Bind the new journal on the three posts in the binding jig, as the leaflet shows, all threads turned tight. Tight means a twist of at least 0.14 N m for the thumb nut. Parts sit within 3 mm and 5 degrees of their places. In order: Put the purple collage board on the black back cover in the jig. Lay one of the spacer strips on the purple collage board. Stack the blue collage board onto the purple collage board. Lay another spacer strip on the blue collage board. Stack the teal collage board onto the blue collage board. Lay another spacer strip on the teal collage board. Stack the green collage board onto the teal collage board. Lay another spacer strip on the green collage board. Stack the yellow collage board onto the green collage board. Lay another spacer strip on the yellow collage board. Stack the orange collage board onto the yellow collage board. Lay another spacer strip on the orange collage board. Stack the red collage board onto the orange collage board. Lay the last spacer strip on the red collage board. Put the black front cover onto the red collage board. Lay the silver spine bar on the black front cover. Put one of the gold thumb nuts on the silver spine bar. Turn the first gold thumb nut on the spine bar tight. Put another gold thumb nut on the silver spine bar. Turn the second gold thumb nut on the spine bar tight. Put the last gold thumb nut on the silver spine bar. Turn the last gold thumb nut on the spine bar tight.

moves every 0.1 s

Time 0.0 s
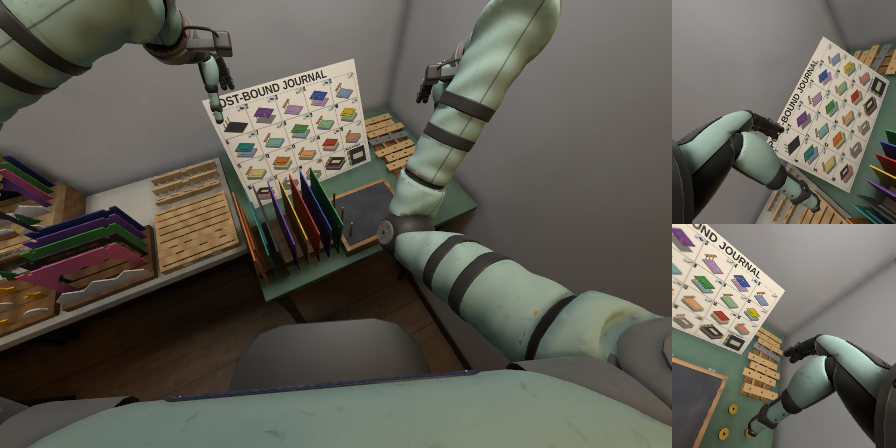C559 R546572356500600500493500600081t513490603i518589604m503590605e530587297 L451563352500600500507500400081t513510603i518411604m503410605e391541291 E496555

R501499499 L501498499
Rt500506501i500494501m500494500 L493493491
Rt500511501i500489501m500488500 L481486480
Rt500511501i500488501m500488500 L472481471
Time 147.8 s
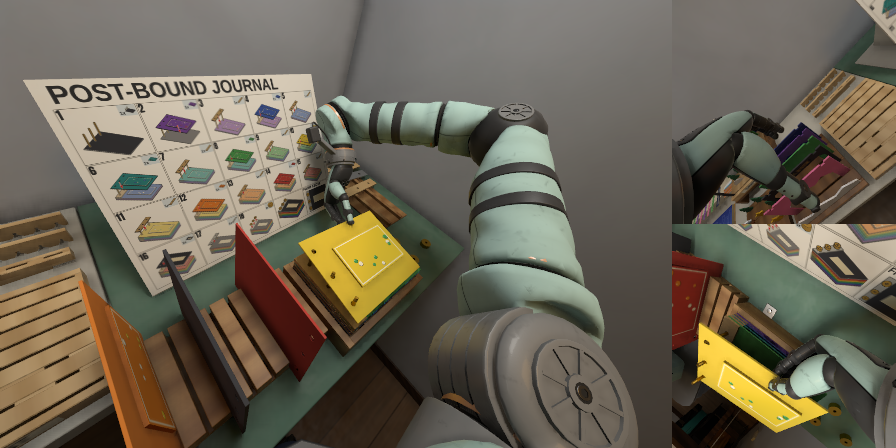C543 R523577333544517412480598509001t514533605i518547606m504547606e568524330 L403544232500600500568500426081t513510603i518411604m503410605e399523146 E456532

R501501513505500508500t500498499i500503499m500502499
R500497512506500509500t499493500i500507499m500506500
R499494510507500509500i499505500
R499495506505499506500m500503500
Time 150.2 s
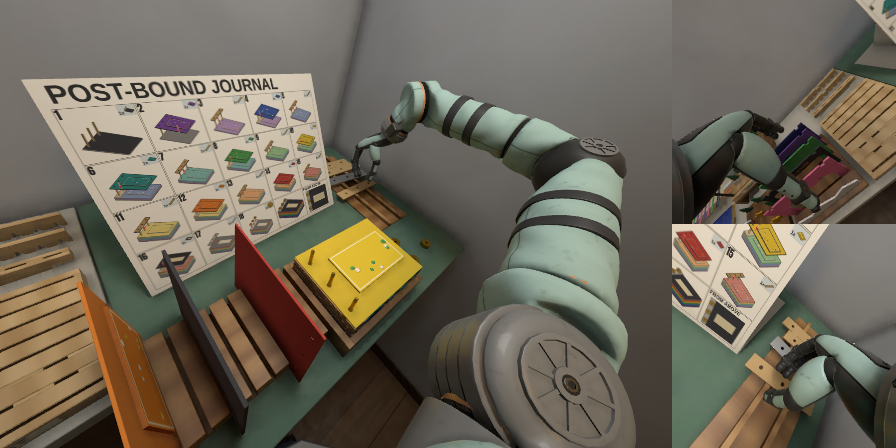C543 R537581383507596473433525570027t513520605i518559605m504559605e591526319 L403544232500600500567500426081t513510603i518411604m503410605e399523146 E456532

R506510518515500509500
R506510514515500509500
R504508508513500508500
R503504503509500506500
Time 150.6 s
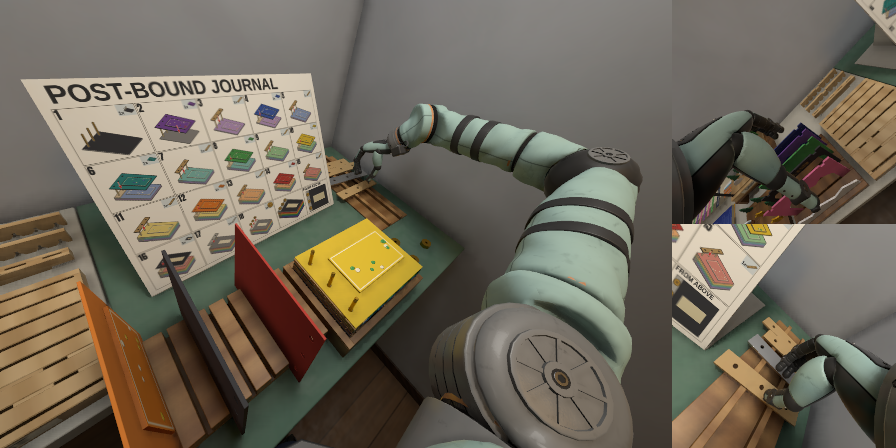C543 R539586390495600493431502573027t513520605i518559605m504559605e595527315 L403544232500600500567500426081t513510603i518411604m503410605e399523146 E456532

R501501500505500503500
hold
R500499499
hold
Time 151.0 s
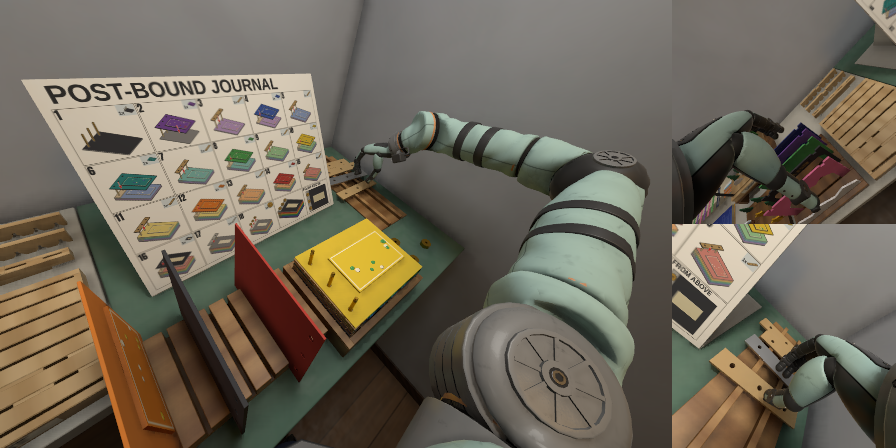C543 R539587391493600498431497573027t513520605i518559605m504559605e596527315 L403544232500600500568500426081t513510603i518411604m503410605e399523146 E456532

R500500499
R500507499500499500500
R500515498500498500500
R501517498
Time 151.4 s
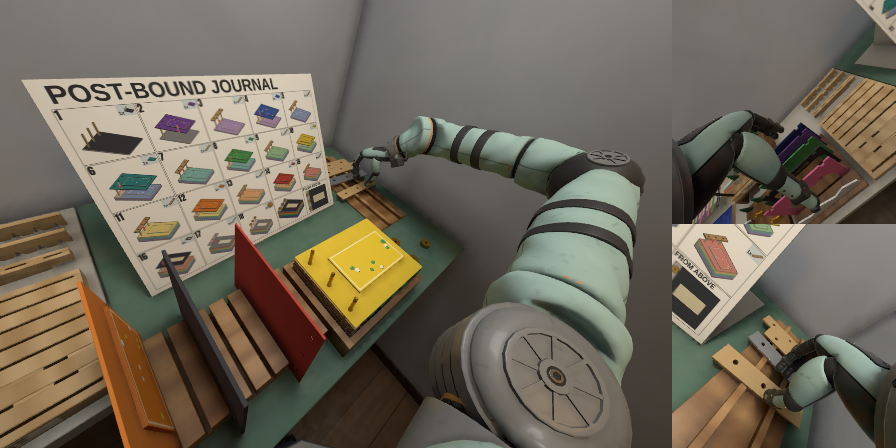C543 R539591391493600497430497572027t513520605i518559605m504559605e595528316 L403544232500600500568500426081t513510603i518411604m503410605e399523146 E456532

R501514499
R500511499
R500508498
hold
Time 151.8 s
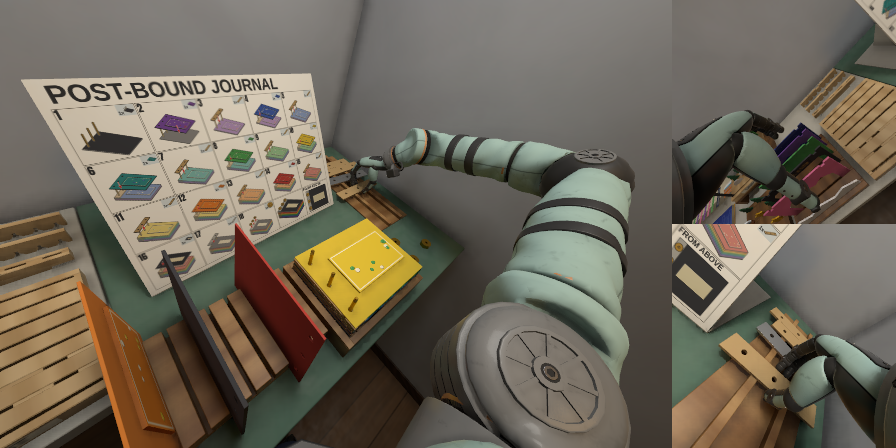C543 R539597391493600497430497571027t513519605i518559605m504559605e594528317 L403544232500600500567500426081t513510603i518411604m503410605e399523146 E456532

hold
R500498499
hold
Rt500501500i500497500m500498500
Ri500495500m500495500
Ri500495500
Rt500503500i500499500m500501500
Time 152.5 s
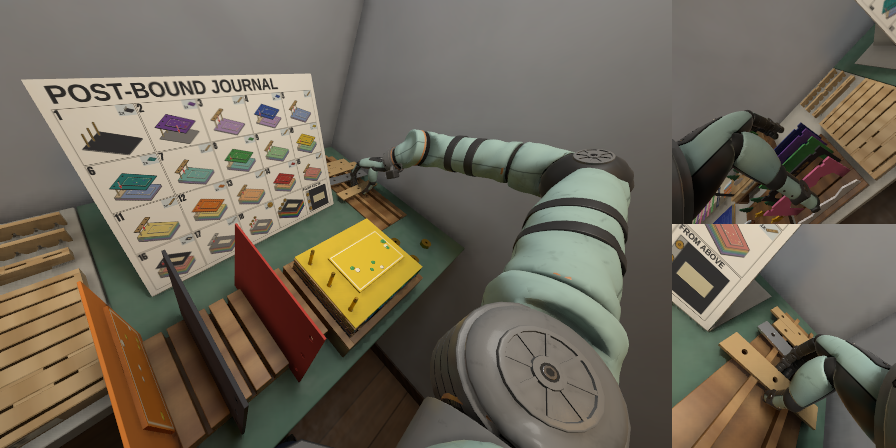C543 R539597391493600497430497571025t513518605i518557606m504556605e594528317 L403544232500600500568500426081t513510603i518411604m503410605e399523146 E456532

Rt501511498i500496499m500500499
Rt501518495i500492497m500497498
Rt502521494i499488496m500494498
Rt502519494i499487496
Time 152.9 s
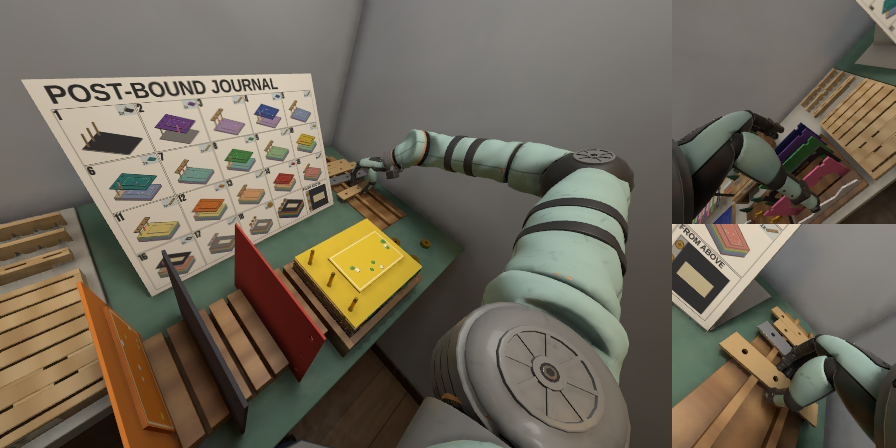C543 R539597391493600497430497571023t513522604i518557605m504558605e594528317 L403544232500600500568500426081t513510603i518411604m503410605e399523146 E456532

Ri499486496m500493498
hold
hold
Ri500490497
Rt503519494
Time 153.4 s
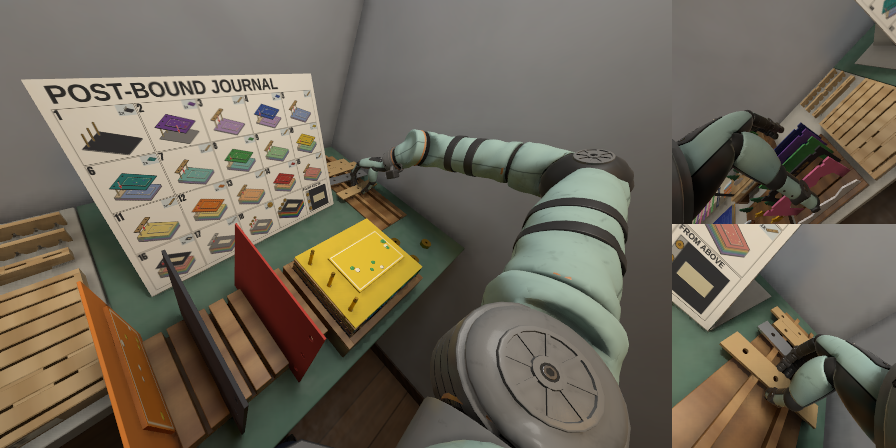C543 R539597391493600497430497571023t513522604i518557605m503557605e594528317 L403544232500600500568500426081t513510603i518411604m503410605e399523146 E456532

hold
Rt502518495i499489497
Rt500518495
hold
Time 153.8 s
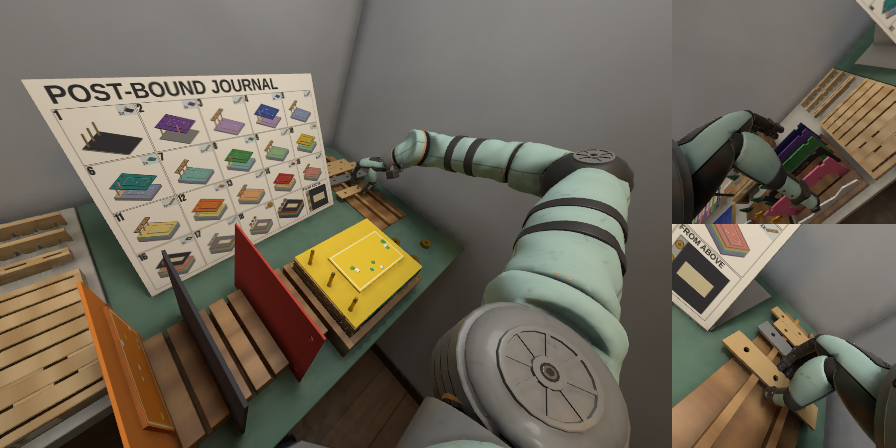C543 R539597391493600497430497571023t514522604i517557605m503557605e594528317 L403544232500600500568500426081t513510603i518411604m503410605e399523146 E456532

hold
hold
hold
R500491498500498500500
R499483495500495500500
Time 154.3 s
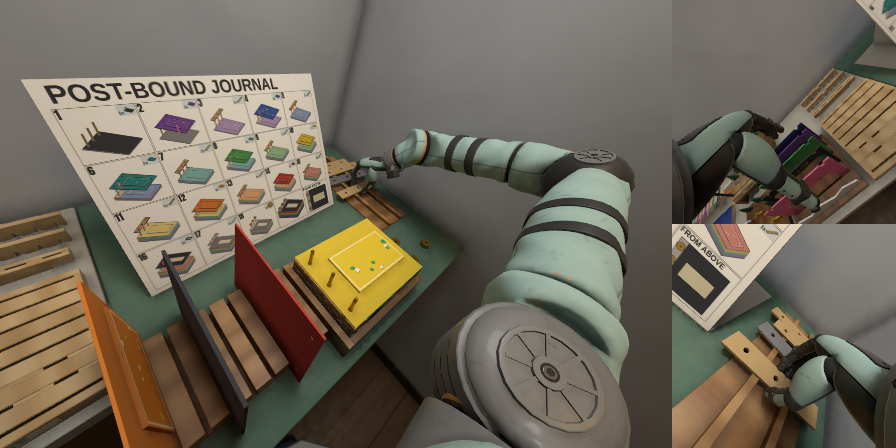C543 R539596390493600497429497571023t513522604i517557605m503557605e594528316 L403544232500600500567500426081t513510603i518411604m503410605e399523146 E456532

R495482487501489501500
R491483477501484501500
R489482468500482501500
R487481461499481501500
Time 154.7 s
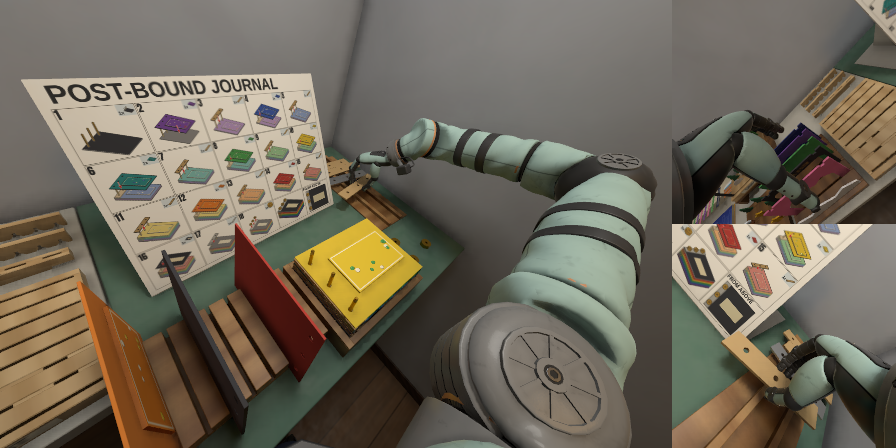C543 R536589382492600497416495554023t513522604i517557605m503557605e598527313 L403544232500600500568500426081t513510603i518411604m503410605e399523146 E456532

R486481457499481501500
R485480454499481501500
R485480452499481501500
R485481451499480502500e509503490
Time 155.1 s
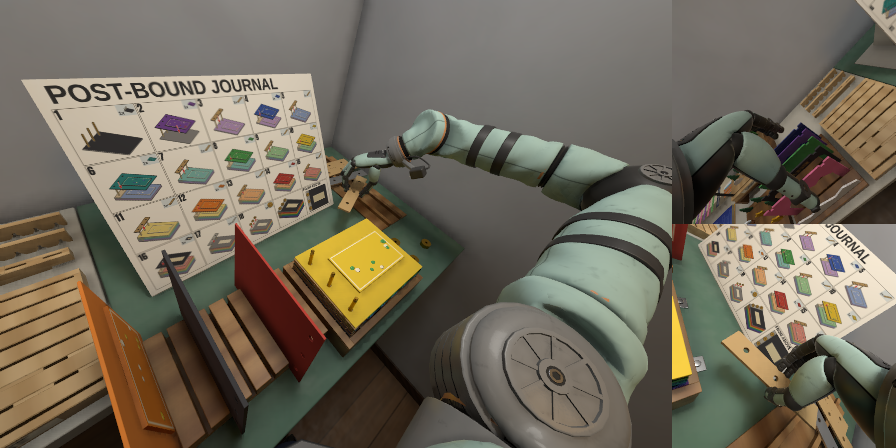C543 R529581362493600494404495529023t513522604i517557605m503557605e603526306 L403544232500600500568500426081t513510603i518411604m503410605e399523146 E456532

R485482451499480502500e508504492
R486484451499481501500e505502494
R487485451499481501500e504501495
R488485451499481501500
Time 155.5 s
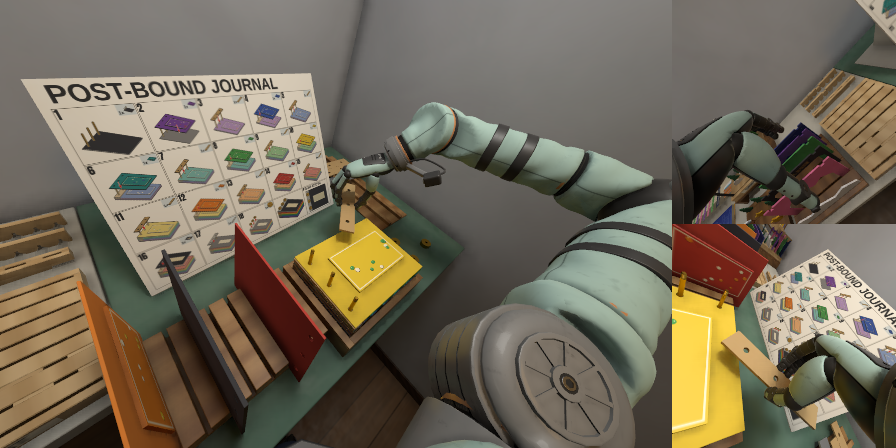C543 R523574341493599492400493500023t513522604i517557605m503557605e607527302 L403544232500600500567500426081t513510603i518411604m503410605e399523146 E456532

R488486452499481501500
R489488453499480501500
R490489454499480501500
R491490456499481501500
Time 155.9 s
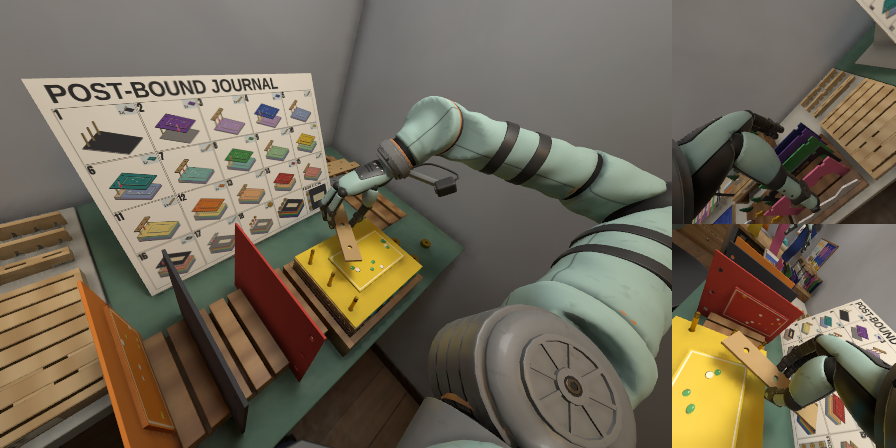C543 R518569321494599491404492472023t513522604i517557605m503557605e607527302 L403544232500600500568500426081t513510603i518411604m503410605e399523146 E456532

R492492458499481501500
R493493462499481501500
R495495467499481501500
R496497473499482502500
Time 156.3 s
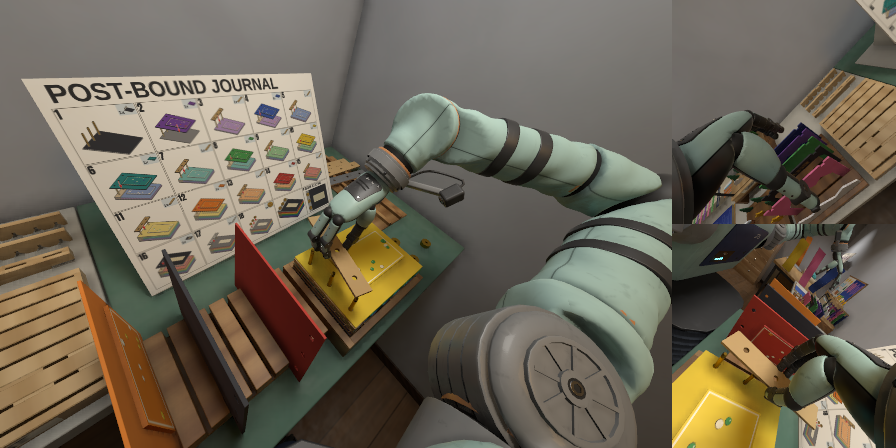C543 R515567305496599489416491446023t513522604i517557605m503557605e605526305 L403544232500600500568500426081t513510603i518411604m503410605e399523146 E456532

R498499482499486501500
R499499490499490501500
hold
R500499499500498500500
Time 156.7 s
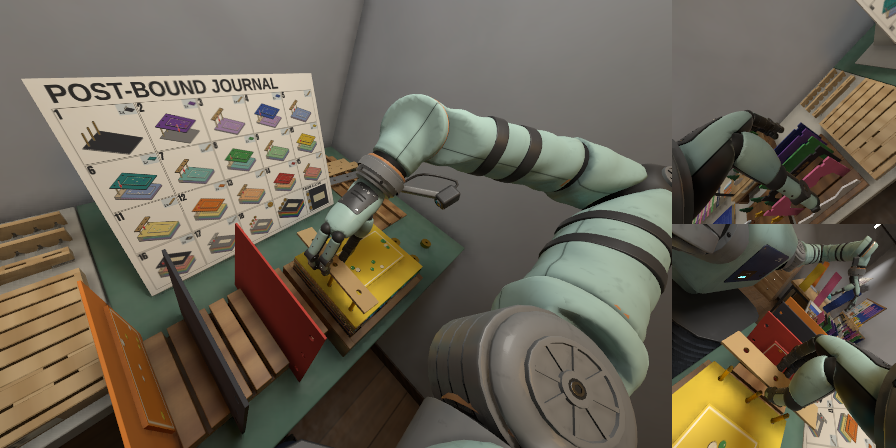C543 R514567300496599488426489434023t513522604i517557605m503557605e602526307 L403544232500600500567500426081t513510603i518411604m503410605e399523146 E456532

R500499499
hold
hold
R502500500
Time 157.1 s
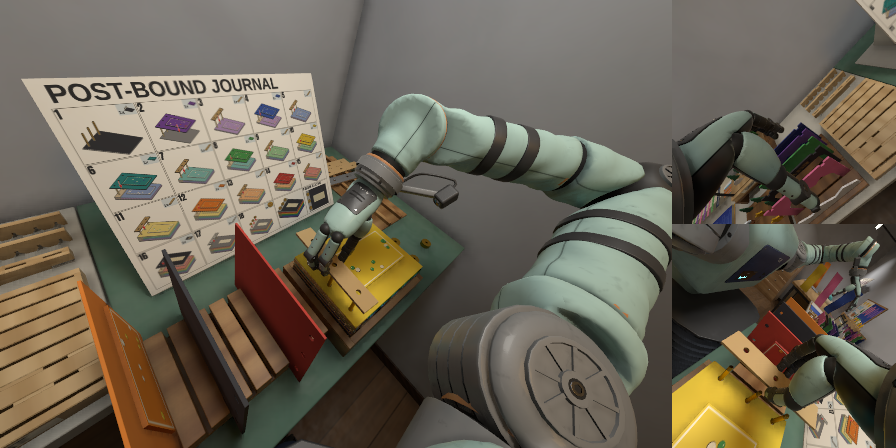C543 R514567300497599488426489433023t513522604i517557605m503557605e602526308 L403544232500600500568500426081t513510603i518411604m503410605e399523146 E456532

R503503501500499500500
R503504502499498501500
R502503502499498501500
R502503502500498500500
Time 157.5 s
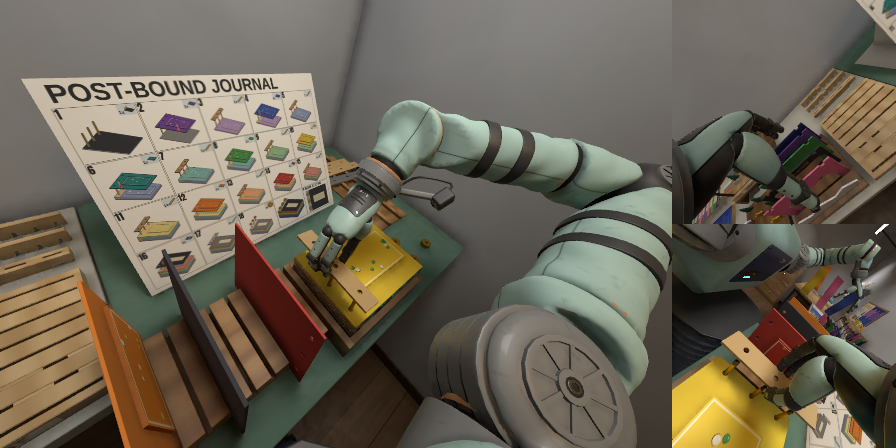C543 R515569301496599487428488431023t513522604i517557605m503557605e602526308 L403544232500600500568500426081t513510603i518411604m503410605e399523146 E456532

R502503501
R502503500
R501504499
R501504499
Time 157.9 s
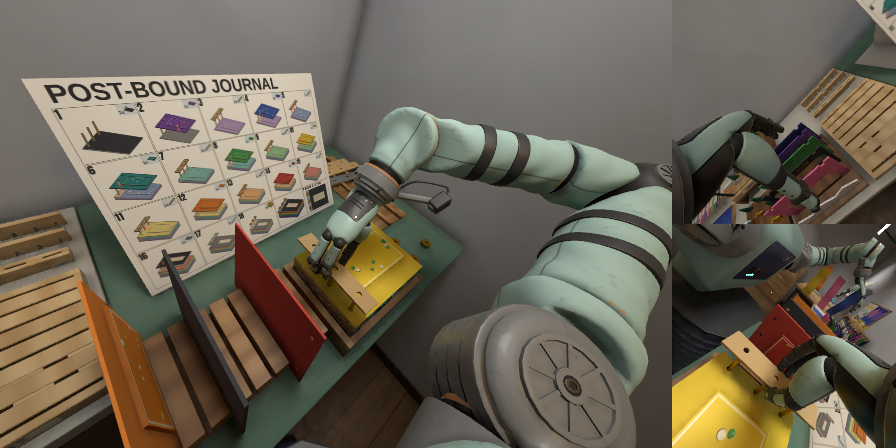C543 R515571301497599487429488431023t513522604i517557605m503557605e602526308 L403544232500600500567500426081t513510603i518411604m503410605e399523146 E456532

R501503500
R500502500
R500502499
R501502499
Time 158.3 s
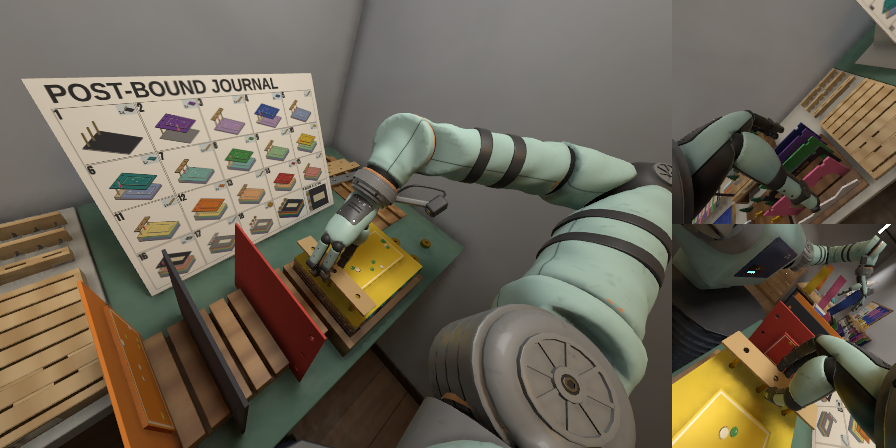C543 R515573301497599487429488431023t513522604i517557605m503557605e602526308 L403544232500600500568500426081t513510603i518411604m503410605e399523146 E456532

R501502499
R501502499
R500502499
R500502499
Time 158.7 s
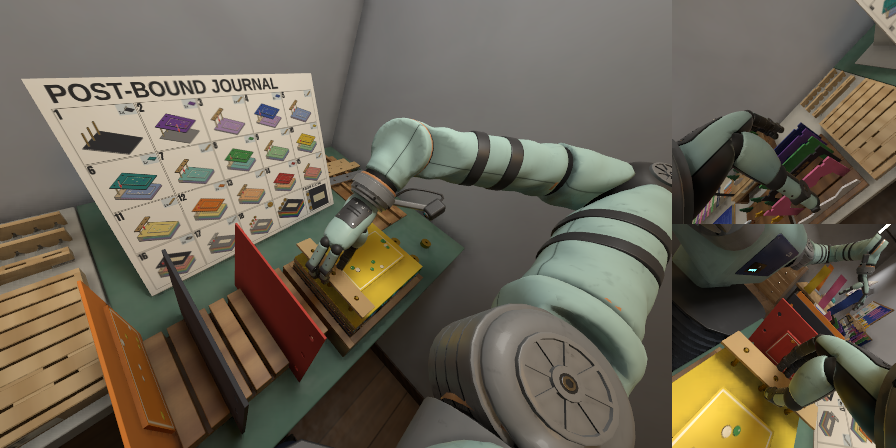C543 R515574301497599487429488431023t513522604i517557605m503557605e602526308 L403544232500600500568500426081t513510603i518411604m503410605e399523146 E456532

R501502499
R501502499
R501502499
R500502499
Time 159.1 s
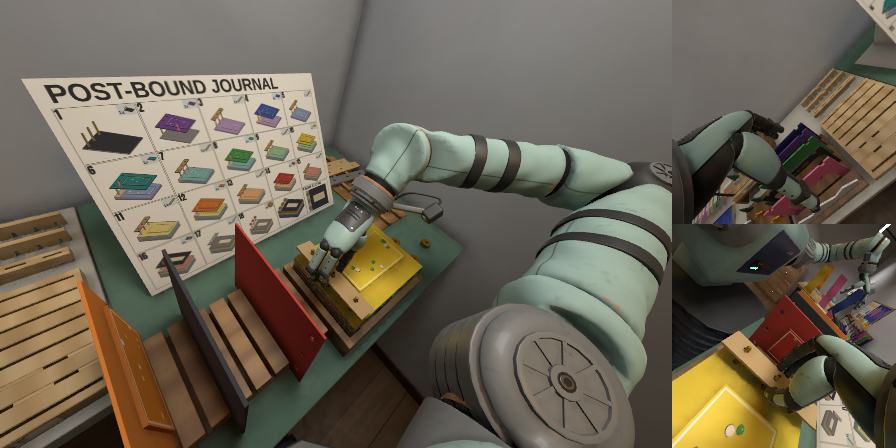C543 R515576301497599487429488431023t513522604i517557605m503557605e602526308 L403544232500600500567500426081t513510603i518411604m503410605e399523146 E456532

R500503499
R501504499
R501504499
R501504499
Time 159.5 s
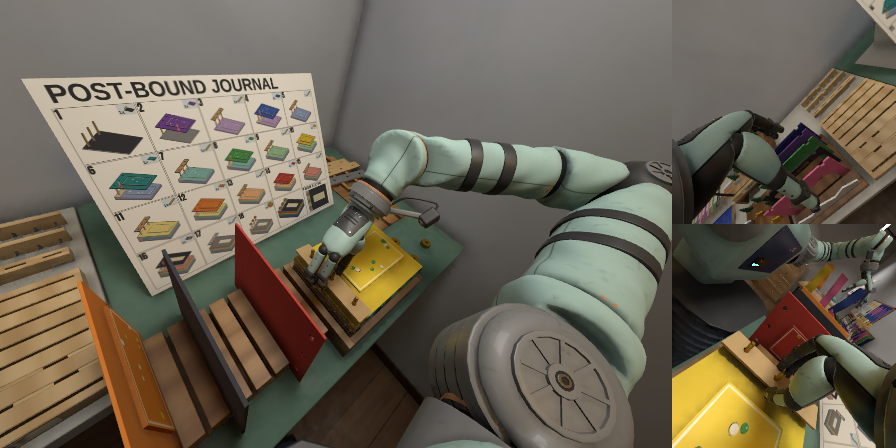C543 R515578301497599487429488431023t513522604i517557605m503557605e601526309 L403544232500600500567500426081t513510603i518411604m503410605e399523146 E456532

R501504499
R500503500
R500501500
hold
hold
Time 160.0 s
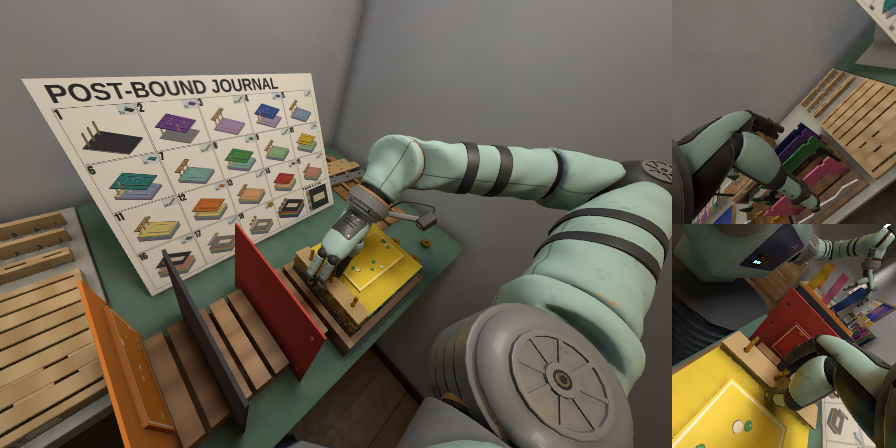C543 R515580302497599487429488431023t513522604i517557605m503557605e601526309 L403544232500600500568500426081t513510603i518411604m503410605e399523146 E456532

Rt502513497i500492498m500495499
Rt500504500i500498500m500499500
Rt500499500i500501500m500501500
R501499499500499501500t500499500i500501500m500501500
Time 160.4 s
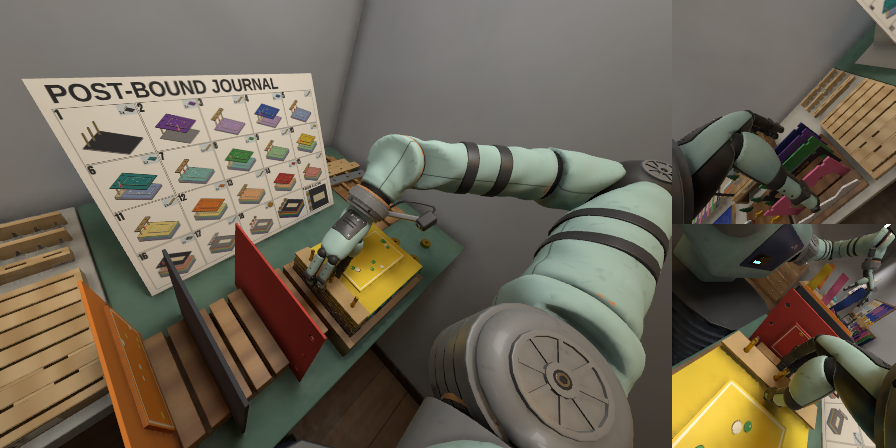C543 R515580301497599487429488431025t513521605i517559606m503559606e601526309 L403544232500600500568500426081t513510603i518411604m503410605e399523146 E456532

Rt500498500i500502500m500502500
R501499499500500500500t500497500i500502500m500502500
Ri500502500m500502500
Rt500496500
